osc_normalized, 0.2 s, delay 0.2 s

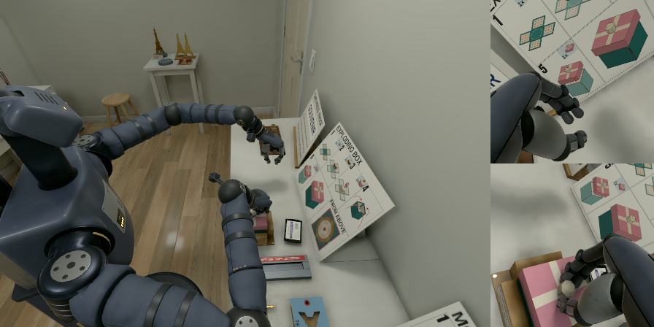R 510 -77 96, -2 4 -100, 94 35 0, 15, tips 15 30 125, 24 60 126, 6 60 125, -10 42 59, -21 41 53. L 675 93 142, 0 -1 -100, -93 37 0, 15, tips 15 -32 124, 24 -61 125, 6 -62 126, -10 -40 66, -22 -39 60. Base. Camera 288 -563 756, 29 71 -64, 91 -41 -4

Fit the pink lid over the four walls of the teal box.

[0.000, 0.000, 0.000, 0.000, 0.000, 0.000, 0.51, -0.001, -0.021, 0.001, 0.001, 0.018, 0.001, 0.000, 0.021, 0.000, 0.000, 0.000, 0.000, 0.000, 0.000, 0.000, 0.000, 0.000, 0.000, 0.000, 0.000, 0.000, 0.70, 0.000, 0.000, 0.000, 0.000, 0.000, 0.000, 0.000, 0.000, 0.000, 0.000, 0.000, 0.000, 0.000, 0.000, 0.000, 0.000, 0.000, 0.000]
